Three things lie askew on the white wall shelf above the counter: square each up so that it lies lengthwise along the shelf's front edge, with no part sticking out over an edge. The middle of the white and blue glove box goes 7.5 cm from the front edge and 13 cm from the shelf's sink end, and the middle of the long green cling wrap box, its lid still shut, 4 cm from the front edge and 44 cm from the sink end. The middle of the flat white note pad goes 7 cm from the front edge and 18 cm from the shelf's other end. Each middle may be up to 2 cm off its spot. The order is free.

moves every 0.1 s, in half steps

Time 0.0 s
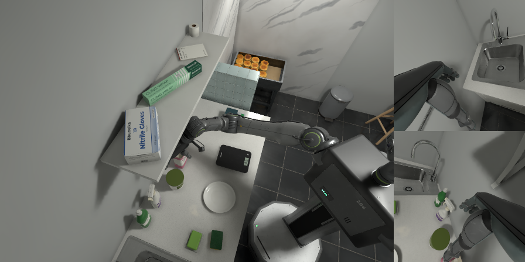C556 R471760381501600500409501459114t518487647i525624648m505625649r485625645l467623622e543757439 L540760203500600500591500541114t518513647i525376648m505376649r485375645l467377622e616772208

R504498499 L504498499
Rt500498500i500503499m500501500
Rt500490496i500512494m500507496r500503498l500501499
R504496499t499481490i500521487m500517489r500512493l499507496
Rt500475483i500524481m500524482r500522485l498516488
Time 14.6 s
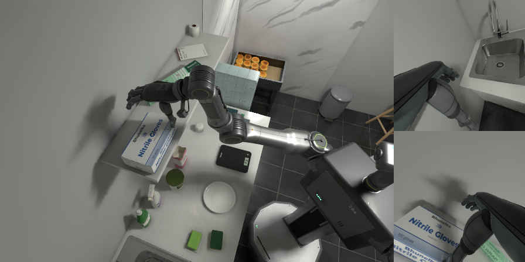C556 R458655375468595498410470530114t518475640i525636641m505636642r485636638l467634615e533686382 L540775203500600500591500541114t518513647i525376648m505376649r485375645l467377622e616787209

R524488626476490527500t500504502i500497502m500497502r500497502l500497503
R529502628477492524500t500503501i500499500m500499500r500495503l500495504
R534514626478494521500t500508503i500496502m500498501l500495504
R539520622479496519500t500501501i500498502m500498502r500499501l500499501
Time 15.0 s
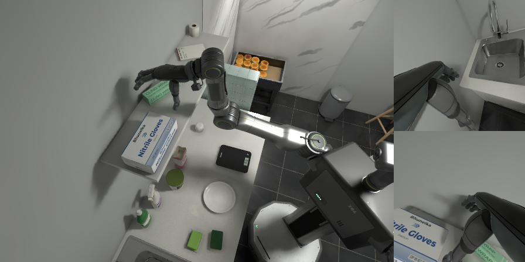C556 R461655395455588485413461531114t518481643i525633643m505634643r485631641l467629618e531696406 L540775203500600500591500541114t518513647i525376648m505376649r485375645l467377622e616787209

R542526619481498518500t500503502i500494504m500494504r500497502l500497502
R546530617482498515500t500505504i500492505m500491505r500495503l500494504
R550532616484500513500t500509505i500490505m500490504r500492503l500492505
R553534613485500510500t500511503i500489503m500489502r500490502
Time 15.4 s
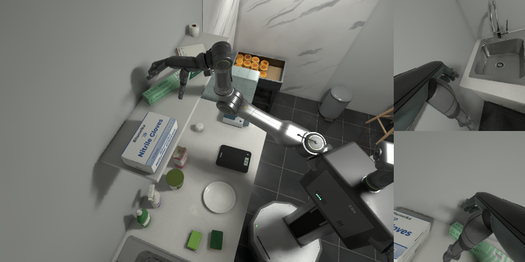C556 R467660414447582477417456535114t518487647i525624649m505623649r485625644l467622623e537706435 L540775203500600500591500541114t518513647i525376648m505376649r485375645l467377622e616787209

R553534608483502507500t500511502i500489502m500489501r500490501l500494503
R550534601484502504500t500509500i500495500m500495500r500494500l500494503
R546532591486504501500t500502500i500496500m500495500r500494500l500496502
R541526576487504499500i500497500m500495500r500495500
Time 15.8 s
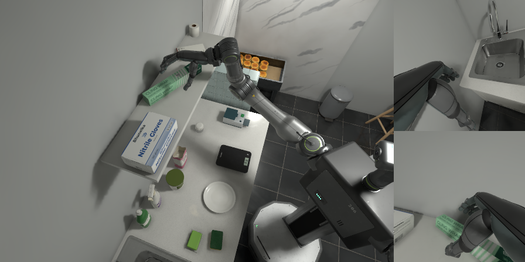C556 R474666431444578472419457540100t518496648i525614650m505614649r485615645l467616626e555710462 L540775203500600500591500541114t518513647i525376648m505376649r485375645l467377622e616787208

R534522566489506498500t500502500i500496500m500495500r500495500l500498501
R532518559490506497500t500507500i500496500m500495500r500495500l501495502
R525514548492506497500t500506500m500495500r500495500l501493503
R522508539494504496500t500505500i500497500m500495500r500495500l500494502
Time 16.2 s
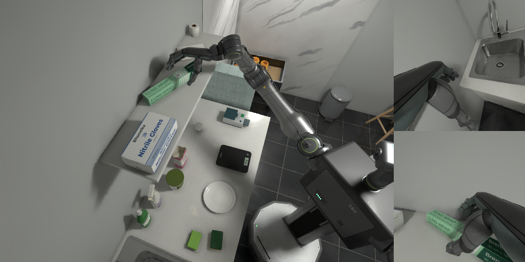C556 R478669440445577470420460545089t518502648i525610650m505607649r485608645l467610628e574705476 L540775203500600500591500541114t518513647i525376648m505376649r485375645l467377622e616787208

R519506531494504496500t500504500i500497500l500499501
R515506528496504495500i500497500r500498500l500499500
R514504525496506495500i500501500e572442513
Rt499500500e558446505 L504498499
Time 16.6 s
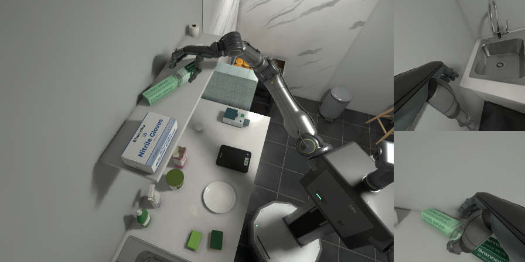C556 R480670445446578469420464548083t518506648i525608650m505605649r485606645l467608629e586697479 L540775203500600500591500541114t518513647i525376648m505376649r485375645l467377622e616787209

Rt500501500i500498500e539462502
Rt500507500i500497500m500498500
R507500502t501514500i500494500m500496500
Rt500499500i500501500m500501500
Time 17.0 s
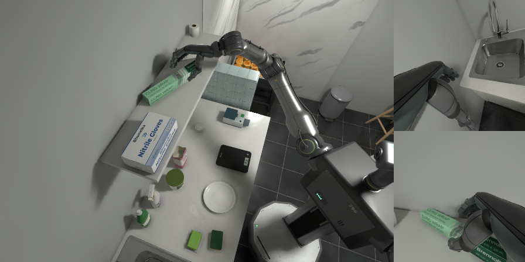C556 R480670445446578469420464548071t519515648i525604650m505603649r485606645l467608629e591692480 L540775203500600500591500541114t518513647i525376648m505376649r485375645l467377622e616787209

Rt500496500i500498500m500499500r500498500l500499501
R509500501t499492500i500501500m500502500r500499500l501497501
R511500500500500500500r500501500l500499501e508492499
R510502503499502498500r500501500l500501500e522474496
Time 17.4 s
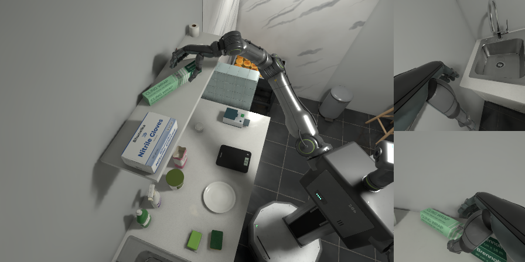C556 R480670445446578469420465548080t518507648i525605650m505605649r485606645l468606630e591692480 L540775203500600500591500541114t518513647i525376648m505376649r485375645l467377622e616787209

R507506506498504494500
R506506510497508493500
R504506511496510491500
R500504511495512487500
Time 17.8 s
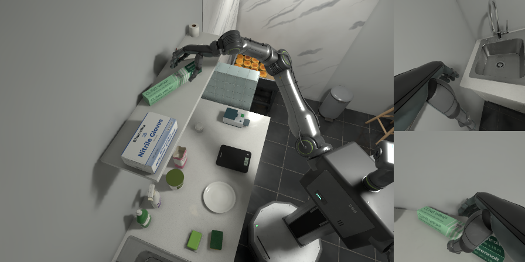C556 R480671447449580470421469552080t518507648i525605650m505605649r485606645l468607630e596684478 L540775203500600500591500541114t518513647i525376648m505376649r485375645l467377622e616787208

R495504510496514484500
R490502508495516483500
R487502505495518483500
R484504504496518480500
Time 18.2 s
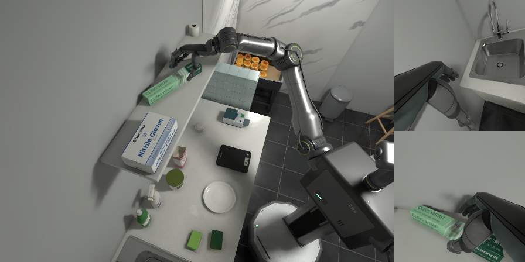C556 R478672449454584471422478559080t518507648i525605650m505605649r485606645l468607630e601669469 L540775203500600500591500541114t518513647i525376648m505376649r485375645l467377622e616787209

R481512501496518480500
R480522497499518481500
R480528493500516483500
R486532491500514485500
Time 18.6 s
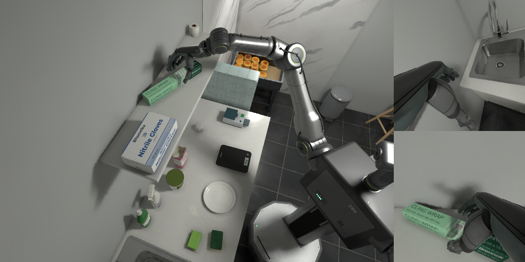C556 R474676449462589474427489567080t518507648i525605650m505605649r485606645l468607630e598659456 L540775203500600500591500541114t518513647i525376648m505376649r485375645l467377622e616787209

R490530491501510487500
R497526493500508489500
R500518496
hold
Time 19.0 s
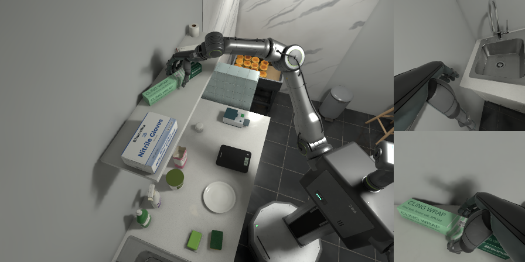C556 R473681448466591475429493570080t518507648i525605650m505605649r485606645l468607630e594657451 L540775203500600500591500541114t518513647i525376648m505376649r485375645l467377622e616787209

R506502498502502499500
hold
Rt500502500i500499500m500497500r500497500l500497500
R505498496500500500500t500506500i500495500m500493500r500493500l500494500
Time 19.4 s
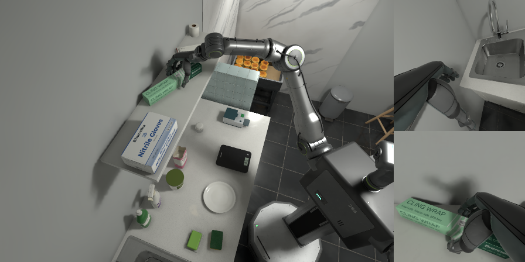C556 R473681448466591476430493571078t518507648i525604650m505603649r485604645l468604631e594656451 L540775203500600500591500541114t518513647i525376648m505376649r485375645l467377622e616787209

Rt500509500i500492500m500490500r500490500l500492500
Rt500511500i500490500m500490500r500489500l499493499
Rt500510500i500490500m500490500r500489500l499492499
Rt500510500i500489500m500489500r500490500l500491500
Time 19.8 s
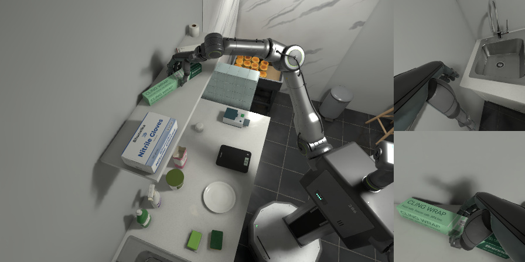C556 R472681448467591476430493571053t518520648i525592650m505590649r485590645l467593630e594656451 L540775203500600500591500541114t518513647i525376648m505376649r485375645l467377622e616787209

Rt500509500i500489500m500495500r500495500l500495500
Rt500503500i500494500m500495500r500495500l500495500
Rt500501499i500498499m500499499r500495500l500495500
Rt501510498i500494498m500497499r500494500l500494500
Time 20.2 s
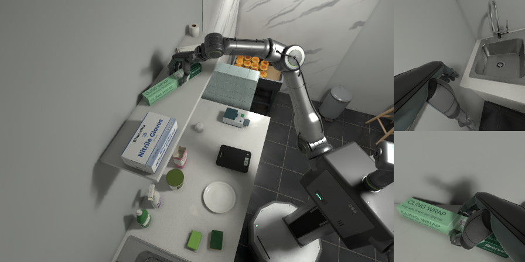C556 R473681448466591476430493571044t518523648i525585649m505585649r485583645l467586630e594656451 L540775203500600500591500541114t518513647i525376648m505376649r485375645l467377622e616787209

Rt501519496i500490498m500496499
Rt502523495i500489498m500495499
Rt501523495i500488498m500493499r500497499l500499500
Ri500487497r500496499l500497500
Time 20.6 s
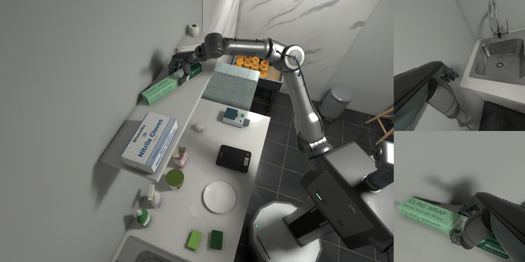C556 R473681448467591476430493571040t518526648i525584649m505583649r485583645l467583630e594656451 L540775203500600500591500541114t518513647i525376648m505376649r485375645l467377622e616787209

Rm500493498
Rr500497499l501499500
Rt501522495i500489497l501499500
hold
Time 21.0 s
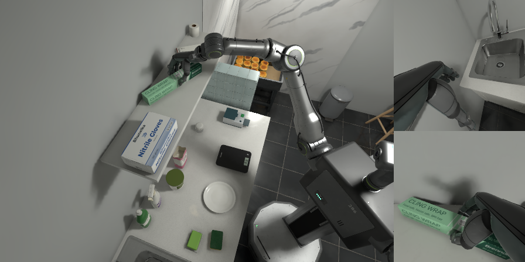C556 R472682448467591476430493571040t519525648i525583649m504583649r485582644l467582630e594656451 L540775203500600500591500541114t518513647i525376648m505376649r485375645l467377622e616787209

Rt500521496i500489498m501495499l500499500
Rt500521495
hold
Rt499520496i499490498
Rt499519496r500498500
Rt499518496i500491498
R508496499t499517496m500496498
R510494498t499516496
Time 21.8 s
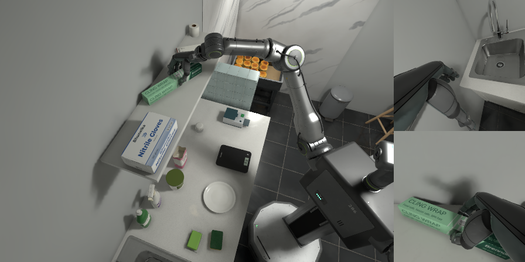C556 R473681448466591476430493571041t519525648i525583649m505583649r485582645l467582630e594656451 L540775203500600500591500541114t518513647i525376648m505376649r485375645l467377622e616787209

R512494497t499516497m500496499
Rt499519496m500495499
Rt500522495i499489498r501497499
hold
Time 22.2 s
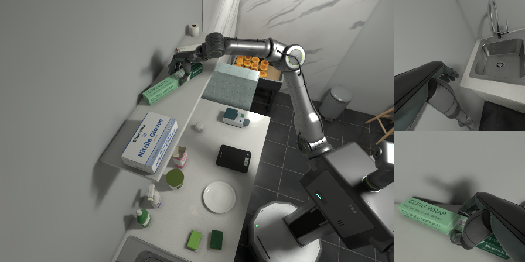C556 R473681448467591476430493571040t518525648i525583649m505583649r485582645l467582630e595656451 L540775203500600500591500541114t518513647i525376648m505376649r485375645l467377622e616787209

Ri500490498
Rt499520496r500498499
Rt499519496i500491498
R511496496500496500500t499518496
R517496493500492500500r500499500
R526496490500486500500t499517497
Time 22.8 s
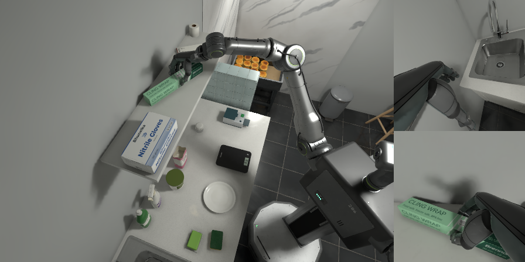C556 R474681447467591475428493569041t518525648i525583649m505583649r485582645l467582630e595657452 L540775203500600500591500541114t518513647i525376648m505376649r485375645l467377622e616787209

R534496487500480500500i500492498
R541498484500474500500
R548498481500468500500
R553498477500464500500
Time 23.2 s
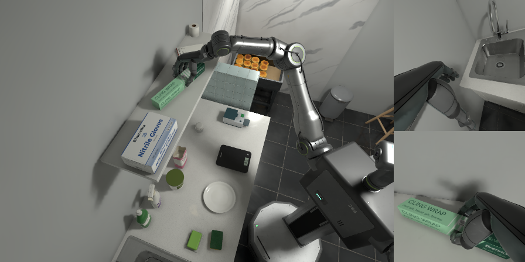C556 R480681444471591471419493558041t518525648i525583649m505583649r485583645l467582630e599661459 L540775203500600500591500541114t518513647i525376648m505376649r485375645l467377622e616787209

R553496477500464500500
R551496476500464500500
R547498477499468498500
R541498480499472498500
